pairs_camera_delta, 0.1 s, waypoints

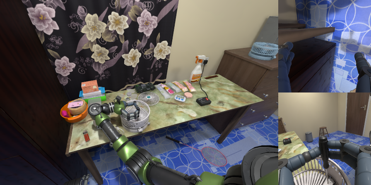R 2 104 643, 96 18 -23, -29 58 -76, 10, tips 0 -14 128, 12 13 130, -12 13 130. L -318 598 725, -14 40 91, 23 90 -36, 126, tips 0 75 145, 12 -74 147, -12 -74 147. Camera 1354, 0 -80 -61

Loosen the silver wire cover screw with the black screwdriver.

R: position x=+2 y=+5 z=+3 rotation rx=-0.4 ry=+0.4 rz=+0.3 grip=-10 thumb thumb_x=+0 thumb_y=+13 thumb_z=-7 index index_x=+0 index_y=-12 index_z=-6 middle middle_x=+0 middle_y=-12 middle_z=-6 | L: position x=+0 y=+0 z=+0
